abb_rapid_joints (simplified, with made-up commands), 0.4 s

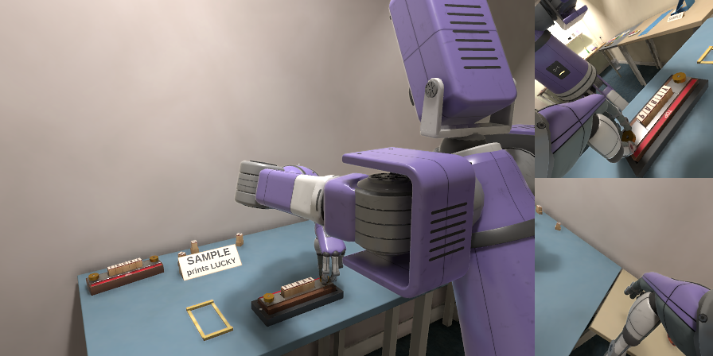R joints 25 81 12 126 -114 71 -144, 450 -351 184, 0 0 -100, 100 0 0, 96, tips 15 -12 123, 21 106 124, 4 106 125, -13 107 122. L joints 114 13 -107 82 118 -96 -131, 404 32 53, -1 0 -100, 95 -30 -1, 15, tips 20 -30 124, 26 -63 126, 5 -58 124, -10 -43 55. Torso joints 405. Base. Camera -280 579 561, 84 -47 -27, -49 -87 -1
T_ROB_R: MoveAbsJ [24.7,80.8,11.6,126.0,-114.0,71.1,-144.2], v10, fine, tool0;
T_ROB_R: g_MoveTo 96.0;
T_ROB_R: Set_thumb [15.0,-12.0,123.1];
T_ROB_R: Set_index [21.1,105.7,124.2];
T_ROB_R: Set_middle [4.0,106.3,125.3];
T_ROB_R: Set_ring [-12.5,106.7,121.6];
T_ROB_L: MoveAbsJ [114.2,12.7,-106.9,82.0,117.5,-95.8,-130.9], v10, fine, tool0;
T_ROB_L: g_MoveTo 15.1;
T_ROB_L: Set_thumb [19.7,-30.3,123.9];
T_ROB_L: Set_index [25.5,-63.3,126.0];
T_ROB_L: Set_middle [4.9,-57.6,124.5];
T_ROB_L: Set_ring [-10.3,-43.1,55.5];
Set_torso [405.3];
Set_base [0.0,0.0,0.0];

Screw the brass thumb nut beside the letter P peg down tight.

T_ROB_R: MoveAbsJ [24.9,80.9,11.4,126.1,-114.0,71.1,-144.1], v10, fine, tool0;
T_ROB_L: MoveAbsJ [114.5,13.0,-106.8,82.5,117.4,-96.1,-130.9], v10, fine, tool0;
T_ROB_L: g_MoveTo 21.2;
T_ROB_L: Set_thumb [20.2,-27.9,123.9];
T_ROB_L: Set_index [25.7,-66.0,126.3];
T_ROB_L: Set_middle [4.6,-61.8,124.8];
T_ROB_L: Set_ring [-10.2,-42.3,56.2];
